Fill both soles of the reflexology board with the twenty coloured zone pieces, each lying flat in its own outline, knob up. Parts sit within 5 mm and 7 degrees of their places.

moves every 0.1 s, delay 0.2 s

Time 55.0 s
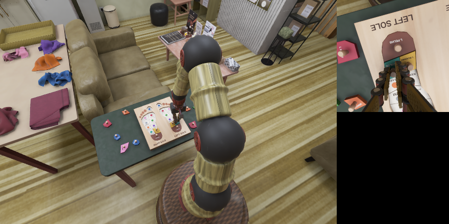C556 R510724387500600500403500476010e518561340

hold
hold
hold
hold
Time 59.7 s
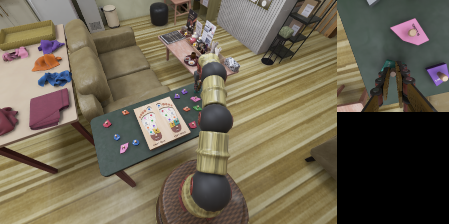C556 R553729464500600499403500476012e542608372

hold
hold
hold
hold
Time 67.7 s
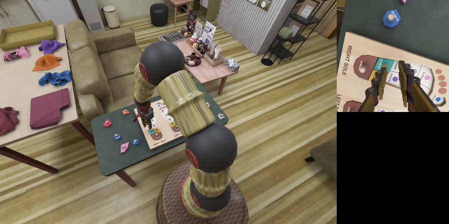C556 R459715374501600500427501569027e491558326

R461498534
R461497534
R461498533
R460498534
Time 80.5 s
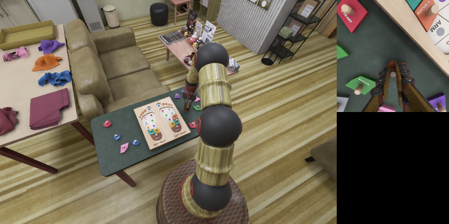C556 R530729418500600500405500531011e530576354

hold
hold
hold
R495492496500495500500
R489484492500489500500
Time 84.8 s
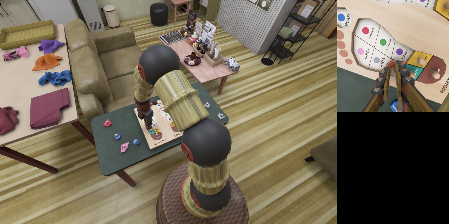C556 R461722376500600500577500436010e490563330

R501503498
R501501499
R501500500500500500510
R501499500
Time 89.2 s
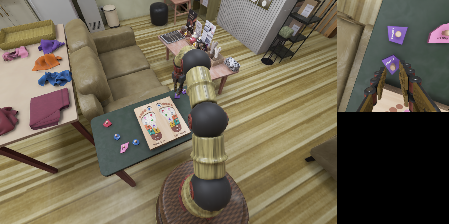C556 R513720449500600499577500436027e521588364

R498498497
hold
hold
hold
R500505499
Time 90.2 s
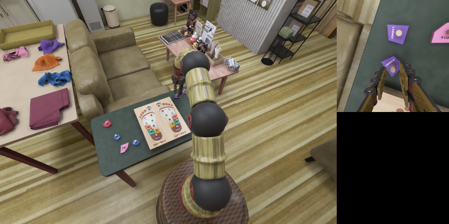C556 R512725449500600499577499436027e520592365

hold
hold
R500498499501500500486
hold
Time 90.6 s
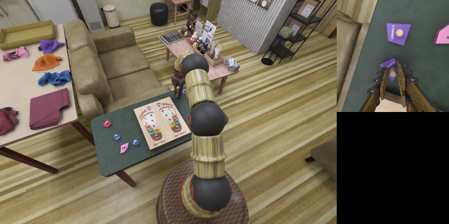C556 R512729449500600499577499436020e520594366

hold
hold
R499498499
hold
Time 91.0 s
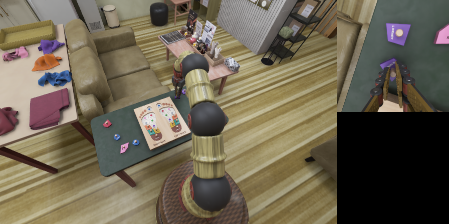C556 R512729449500600500577500436011e520594366

hold
hold
hold
hold
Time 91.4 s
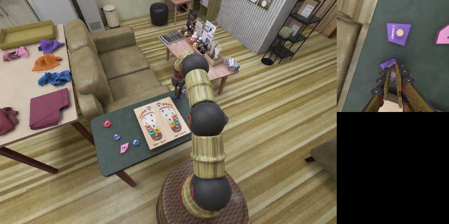C556 R512729449500600500577500436010e520594366

R497491494500505500500
R494484488500511500500
R487474479500521500500
R482469469500530500500
R478467463499537500500
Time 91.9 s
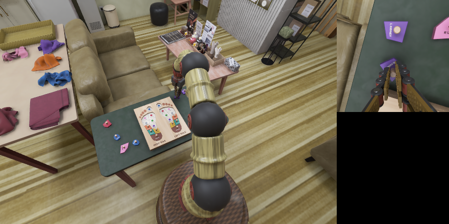C556 R511725445500600500569500428010e519587362

R476470460499540500500
R476479460499542500500
R475488460499543501500
R476496459499543501500
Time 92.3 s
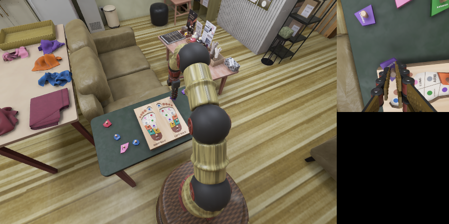C556 R502713431500600501523501403010e514572352

R476498460499543500500
R475499459499543500500
R475498459499543501500
R476498459500542501500
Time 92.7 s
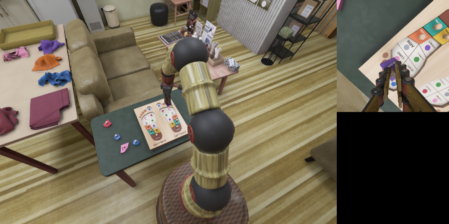C556 R492712415500600500462500408010e509565343

R476498460500542500500
R476499459499543500500
R476500460499543501500
R477505461499541501500
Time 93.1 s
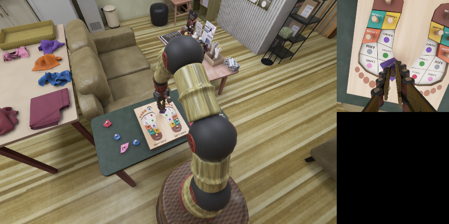C556 R482712398501600501416501446010e504559335

R479509464499538501500
R484513472499531501500
R489514480500522501500
R494512490500512500500
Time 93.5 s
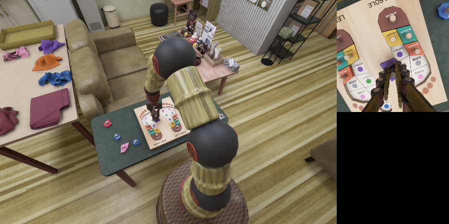C556 R473715383501600500400501500010e498558330

R499508496500505500500
R501503499
hold
hold
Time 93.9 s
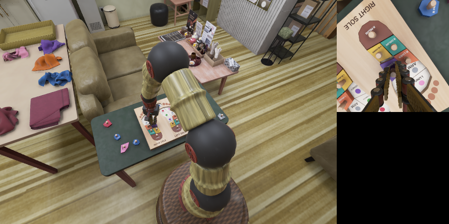C556 R470720379501600500401501516010e496561331

hold
R501499500
R502499501
R503499501
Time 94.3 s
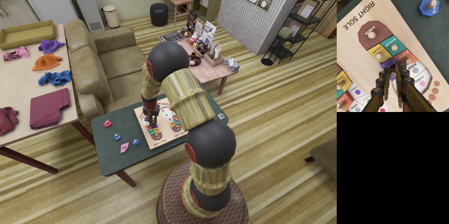C556 R470720379500600500401500516010e496560331

R502499501
hold
hold
hold
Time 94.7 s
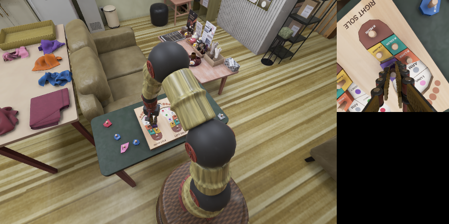C556 R471720380500600500401500516010e496561331

R501499499
R501501499
R501503499
R501503500
R501503500
R502503499
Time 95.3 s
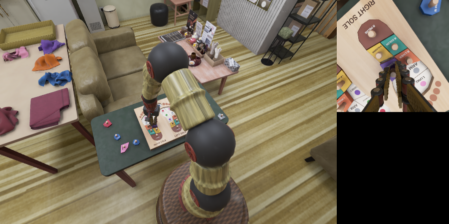C556 R471721380501600500401501516010e496562332

R502504498
R502503499
R501502499
R501500500500500500510
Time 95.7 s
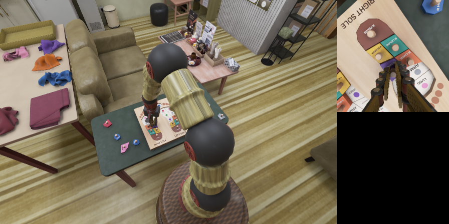C556 R471723379501600500401501516010e495563333

hold
hold
R501499499
hold
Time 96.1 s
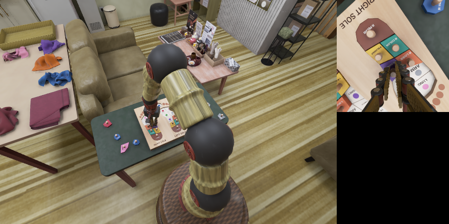C556 R471724380501600500401501516013e495563333

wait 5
R501498499
hold
hold
R501492499
R501485500
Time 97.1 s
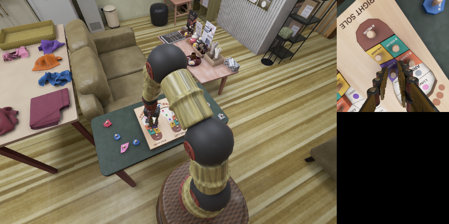C556 R471724379501600500401501516020e495563333

R502479501
R504478503500501500507
R510484511500503500500
R516492521500505500500
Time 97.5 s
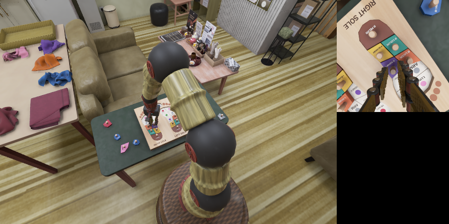C556 R471719379500600500401500516020e497560331

R524498531499507500500
R528498540500509500500
R532498543500510500500
R533498542500511500500
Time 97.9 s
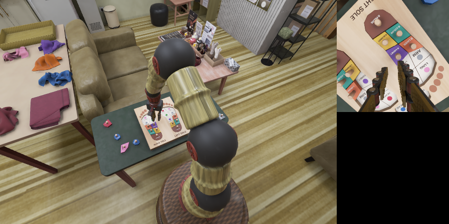C556 R477715388500600500403500522024e501559334

R533498542501511500500
R532498542501511500500
R531498543501510500500
R531499543501510499500
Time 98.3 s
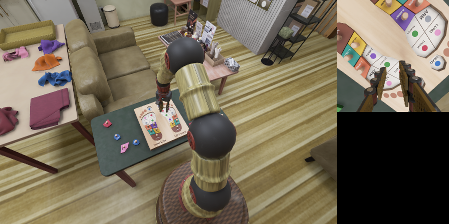C556 R491715408500600499408500539027e510566344

R532499543501510499500
R532498542501510499500
R531498542501510500500
R530498542501511500500
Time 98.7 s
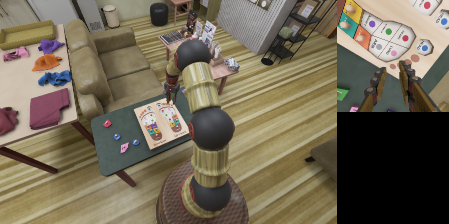C556 R502716424500600499414500551027e515571351

R531498543501511500500
R531498542501510499500
R529501540501510499500
R527503537501509499500
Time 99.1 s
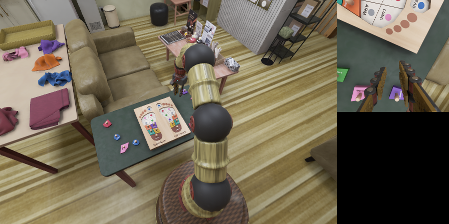C556 R517716445500600499424500565027e524584362

R522506529501507500500
R515507520501505500500
R507506510
R502503503
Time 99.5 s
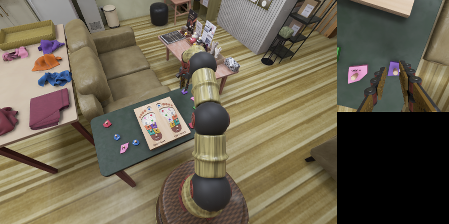C556 R527718459500600499432501573027e529596368

R500500499
hold
hold
hold
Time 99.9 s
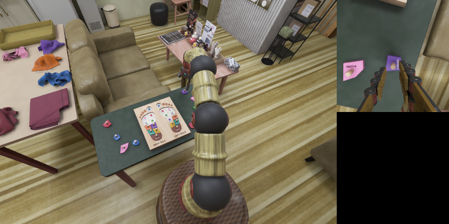C556 R528720461500600499433501574027e529598369

hold
R499498498500501500500
R498497497
hold
hold
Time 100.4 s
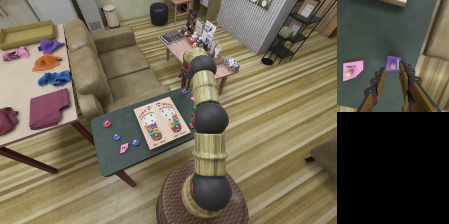C556 R528720461500600499433501575027e529598369

hold
R500505499
R500512499
R500517498
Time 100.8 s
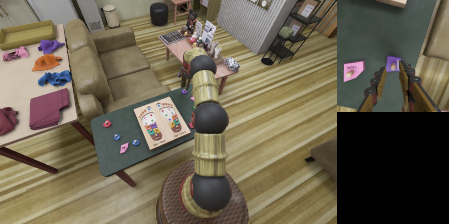C556 R528720461500600499433500575027e529598369

R499515499501500500493
R499512498
R500507498
R500502498
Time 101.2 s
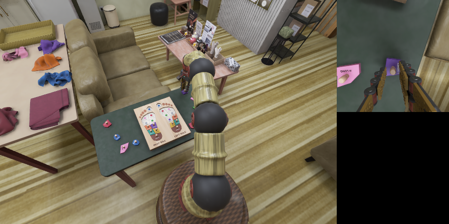C556 R528727461500600500433500575027e529602370

hold
R499498498500500500487
hold
R500499499
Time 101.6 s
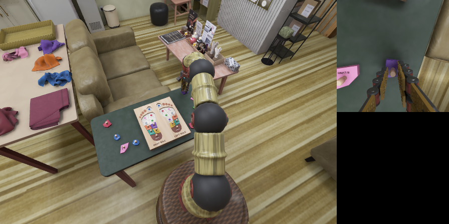C556 R528729461500600500433500575017e529604371

hold
hold
hold
hold
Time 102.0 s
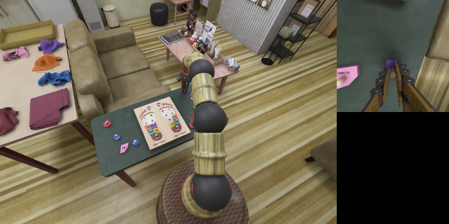C556 R528729461500600500433500575011e529604371

hold
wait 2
R498492494500495500500
R495485488500488500500
R491473479501477500500
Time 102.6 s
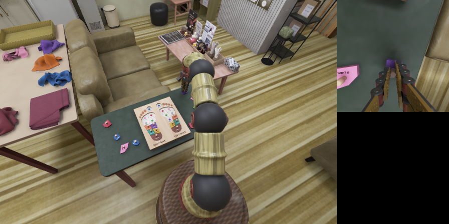C556 R528729461500600500433500574010e529603371

R487467471500467500500
R484465466500460500500
R483470462499456499500
R483479461499455499500
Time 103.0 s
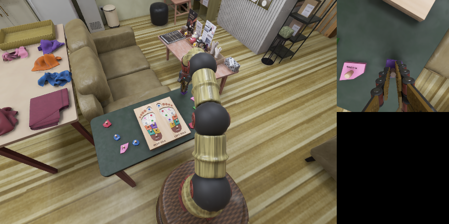C556 R525721453500600501414499551010e527591365

R483488462499455500500
R482495462499454500500
R482497461499454500500
R482498461499454500500
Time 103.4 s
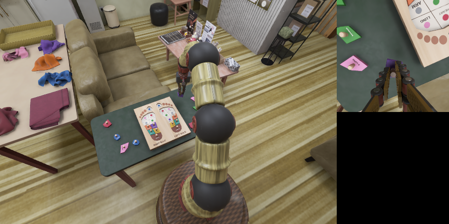C556 R518712439500600501401500490010e524576356

R482498461499454500500
R483498461499454500500
R483498461500455500500
R483498461500455500500
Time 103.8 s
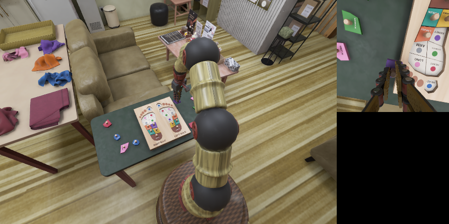C556 R511712423500600500428500430010e520568348

R483498461500454500500
R483499462499454500500
R484501463499456500500
R486505469499463500500
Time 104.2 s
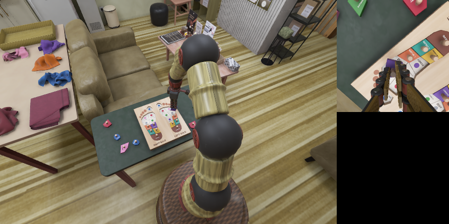C556 R504711407500600501486501401010e516561340

R489509476500472500500
R494513485499483500500
R498513494500492500500
R500512498
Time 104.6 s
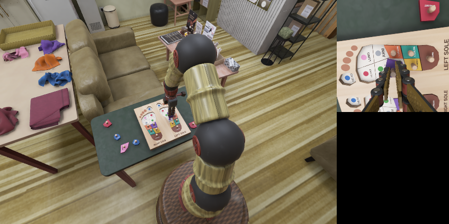C556 R498715394500600500542500409010e513559336

R500508499
R500503499
hold
hold
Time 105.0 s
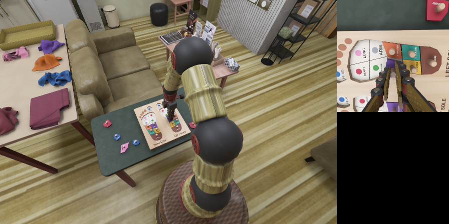C556 R498720393500600499546499411010e512562338

hold
hold
hold
R501499500
hold
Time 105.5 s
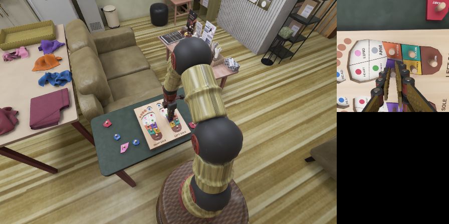C556 R498720393500600500545500411010e512562338

hold
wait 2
R500500498
R500502498
R500503498
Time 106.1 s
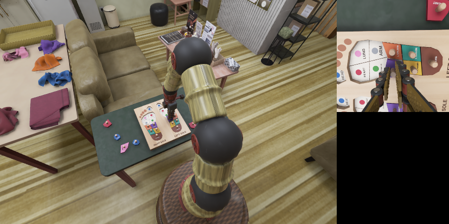C556 R498720393500600500545500411010e512562338

R501503499
R501504499
R501504498
R501506497
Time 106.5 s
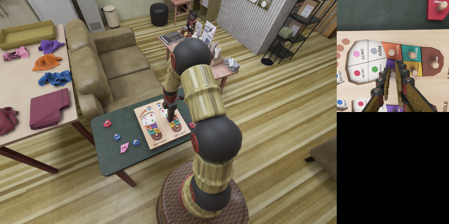C556 R498721393500600499546499411010e512563339

R500499499500500500500
R500498498
hold
hold
